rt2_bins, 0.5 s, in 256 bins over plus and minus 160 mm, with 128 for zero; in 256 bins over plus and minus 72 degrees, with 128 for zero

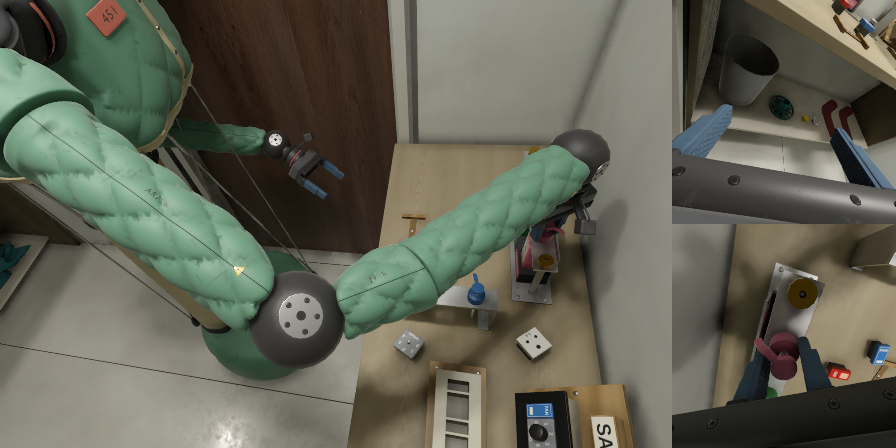R 893 -192 957, 0 1 -100, -92 -40 0, 31. L 397 129 756, 79 -43 -44, -31 -89 33, 110. Base. Camera 640 -683 1693, -19 57 -80, 98 8 -17

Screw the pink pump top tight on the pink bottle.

0 128 128 131 128 128 192 77 128 128 128 128 128 128 0 128 128 128
